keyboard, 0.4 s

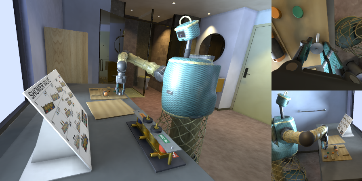R -106 328 1154, 1 100 0, 99 -1 -10, 36. Base. Camera 364, 2 25 97, 100 -9 0

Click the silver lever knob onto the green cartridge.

> d17 r27 s51 e5 x8
